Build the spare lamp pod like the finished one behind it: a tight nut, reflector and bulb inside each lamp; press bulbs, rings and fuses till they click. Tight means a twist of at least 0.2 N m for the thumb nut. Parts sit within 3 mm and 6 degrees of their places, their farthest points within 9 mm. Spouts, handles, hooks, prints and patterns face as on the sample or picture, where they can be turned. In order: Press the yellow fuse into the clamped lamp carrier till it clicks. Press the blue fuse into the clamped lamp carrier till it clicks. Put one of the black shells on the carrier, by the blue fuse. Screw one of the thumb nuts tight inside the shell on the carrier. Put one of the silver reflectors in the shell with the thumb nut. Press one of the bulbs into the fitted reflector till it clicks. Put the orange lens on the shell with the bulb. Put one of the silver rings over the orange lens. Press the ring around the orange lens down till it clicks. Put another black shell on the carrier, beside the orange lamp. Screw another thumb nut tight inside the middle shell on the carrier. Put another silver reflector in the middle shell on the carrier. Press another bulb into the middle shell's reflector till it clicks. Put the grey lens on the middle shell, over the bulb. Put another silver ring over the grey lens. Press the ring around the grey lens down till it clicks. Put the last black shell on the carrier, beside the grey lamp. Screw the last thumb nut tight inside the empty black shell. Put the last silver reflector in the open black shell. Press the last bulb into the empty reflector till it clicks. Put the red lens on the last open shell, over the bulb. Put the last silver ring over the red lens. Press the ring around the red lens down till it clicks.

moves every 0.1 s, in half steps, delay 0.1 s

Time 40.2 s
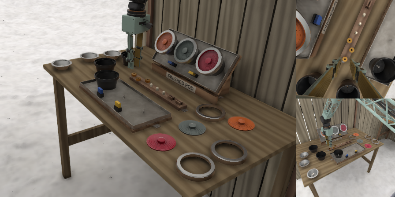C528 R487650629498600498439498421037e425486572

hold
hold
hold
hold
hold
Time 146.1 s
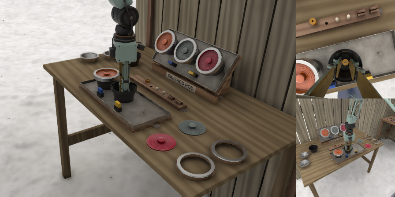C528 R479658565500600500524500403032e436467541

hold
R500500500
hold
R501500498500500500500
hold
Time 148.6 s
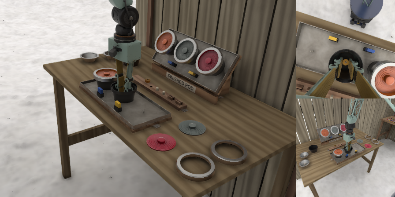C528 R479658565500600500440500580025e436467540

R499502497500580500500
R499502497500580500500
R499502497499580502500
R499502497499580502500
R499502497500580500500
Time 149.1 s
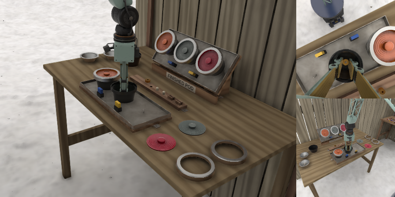C528 R479658565500600500511500599025e436467540

R498502499500582500500
R498502499500580500500
R499502497500580500500
R499502497500580500500
R499502497500582500500
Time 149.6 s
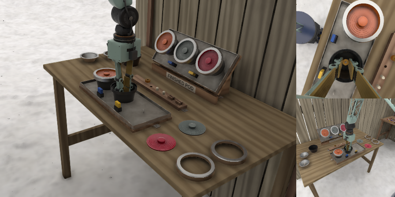C528 R479658565500600500577500564025e436467540

R498502499500582500500
R498502499500580500500
R499502497500580500500
R501502498500580500500
R501502498500580500500
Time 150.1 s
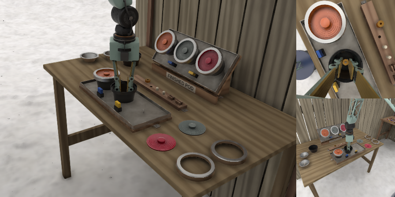C528 R479658565500600500600500493025e436467541

R500502500500580500500
R500502500500582500500
R500502500500584500500
R501502498500570500510
R501500498500536500507
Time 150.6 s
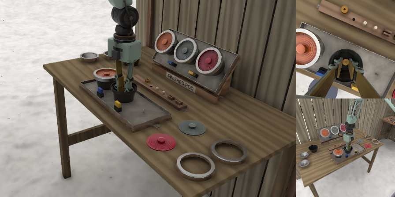C528 R479659565500600500570500429025e436467541

hold
R500500500
hold
hold
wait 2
R500474500
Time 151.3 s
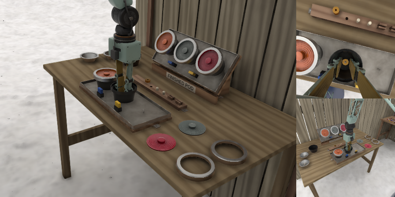C528 R479659565500600500567500426033e436467540

R500444500
R499418502500498500500
R498408508500492500496
R486408527499482502500
R475416548499472502500
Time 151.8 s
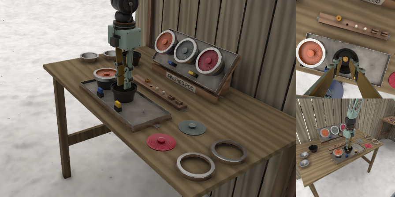C528 R478640566501600501570500429033e426451537

R468440572499466502500
R460458586499466502500
R456478595499466502500
R454488599499466502500
R455498597501466503500
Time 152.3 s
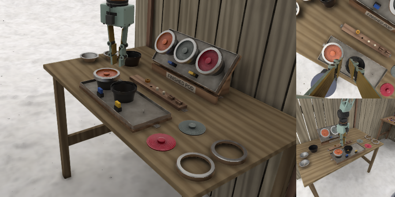C528 R468627588501600499589499454029e412446549

R455500597502466501500
R454502596502466501500
R454502599503466502500
R454502599503466502500
R454500596503468502500
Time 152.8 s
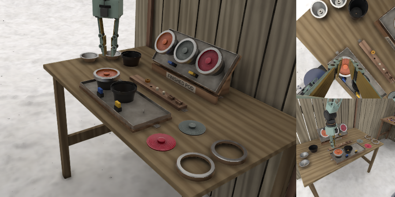C528 R455627615500600499599499486029e403450565

R454500596502468501500
R455502597503466499500
R455502597504466500500
R454500596503466502500
R454500596503466502500
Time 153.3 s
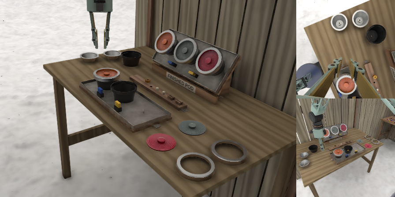C528 R442626641500600499598500518029e393457579

R454504599504468500500
R456502595503468499500
R456506595502466501500
R456518595503466502500
R457530591504466500500
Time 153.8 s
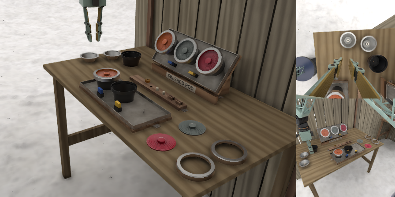C528 R430627668500600498587501549029e384468593

R463552580504466500500
R467570569504468500500
R481580547504472500500
R490576524505476499500
R499562509505486499500
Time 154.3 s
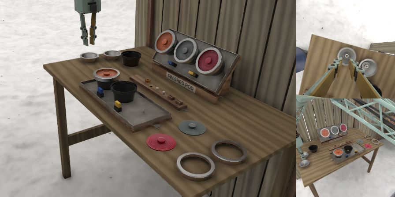C528 R421644686500600498569502572029e380487605

R502544501
R501522498
hold
hold
hold
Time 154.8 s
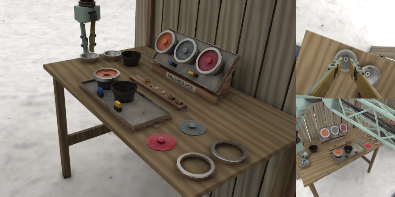C528 R420651687500600500566500575029e381490606

R502526501
R502550501
R502558501
R501542498
R501520498
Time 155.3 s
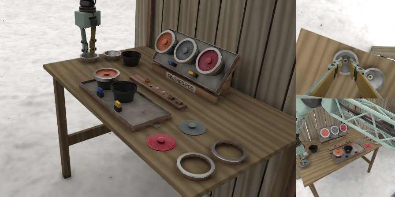C528 R421661687500600499566501575029e382498609

R500508500
R498502499500500500490
R500502500500500500490
R500502500500500500490
R500500500500500500479
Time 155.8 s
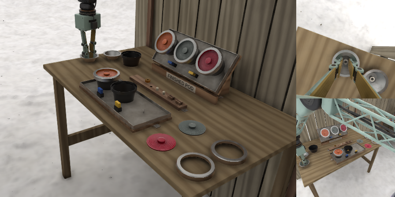C528 R421663687500600500566500575020e382498609

hold
hold
hold
hold
R500474500500498500500
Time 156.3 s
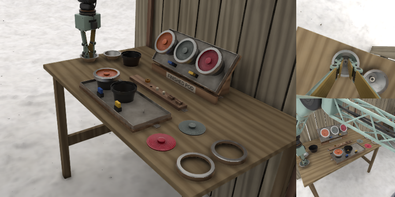C528 R421663686500600500566500575019e382498609

R503444495500494500500
R509420477500486500500
R520420459499478502500
R531432434499474502500
R538448418496474502500
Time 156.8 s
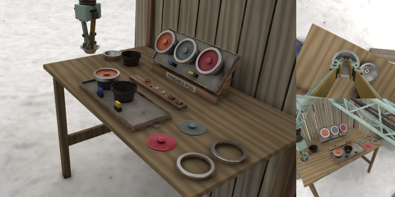C528 R425644678501600501554498584019e383480600

R544466408496474502500
R546478404496472502500
R546490401497472501500
R546494401496474500500
R548494403496474500500
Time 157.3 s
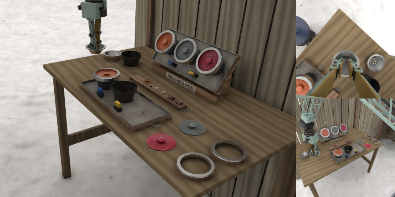C528 R437639652500600502530498595019e393466586

R548494403496472500500
R547494400496472500500
R548496403497474501500
R546494401497474501500
R548496403496474500500
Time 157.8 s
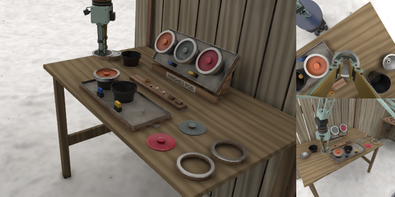C528 R450637625500600502504498600019e404458571

R548494403496474500500
R548494403496474500500
R546494401498472499500
R546494401498472499500
R548494403497474498500
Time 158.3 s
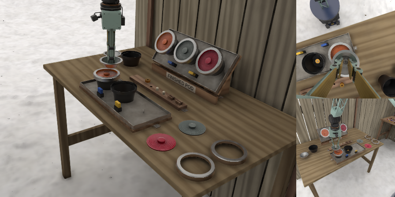C528 R463636598500600502478498597019e414452555

R546496404496474500500
R545500403496474500500
R546502404497474501500
R541508413498476499500
R535514427498480499500
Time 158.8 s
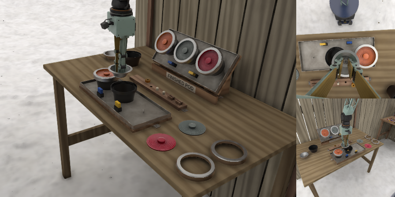C528 R476636571499600501454498589019e424450538

R523524455497490498500
R510528480
R502520497497500498500
hold
hold
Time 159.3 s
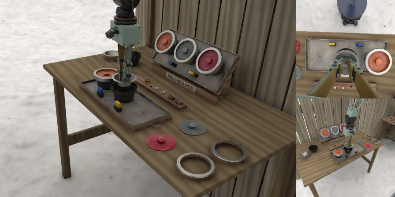C528 R479641565500600500450500587019e429454536

hold
R499520502
R497540501
R500550500
R498546499
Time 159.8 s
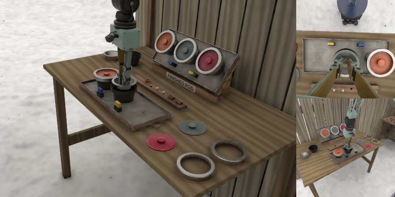C528 R479648565500600499450500587019e432459538

R500536500
R500526500
hold
R500502500
hold
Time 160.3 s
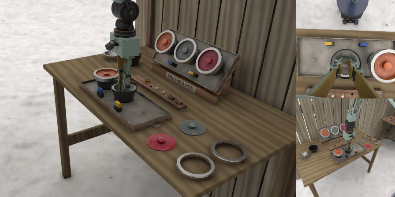C528 R479653565500600500450500587019e434463539

hold
R500502500500500500510
R500502500500500500507
hold
hold
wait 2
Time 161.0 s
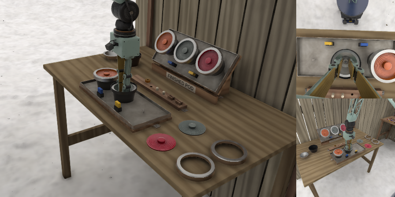C528 R479653565500600500450500587026e434463539

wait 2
R500478500
R503454502500500500496
R519440511500500500497
R540448527
R562470540
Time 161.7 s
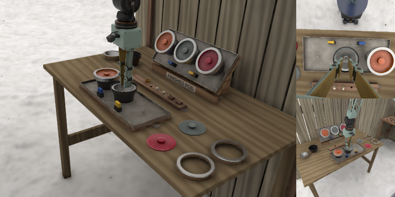C528 R483642568501600500450500587024e430457538

R576490548
R583508553
R583514555
R582518554
R578522552
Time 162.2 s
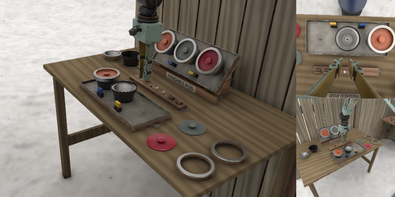C528 R505643582498600499450500587024e438471543

R567528543
R554534535
R532536520
R514530508
R502518501
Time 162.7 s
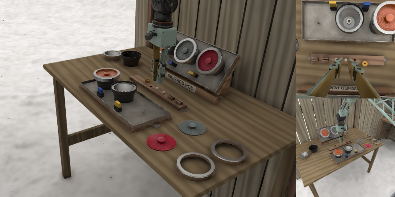C528 R517651590499600499450500587023e443486547

hold
hold
R500500500
R500504500
R500520500
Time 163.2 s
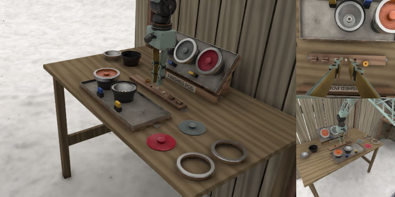C528 R517652590500600500450500587024e443486547

R500538500
R500542500
R500534500
R500516500
hold
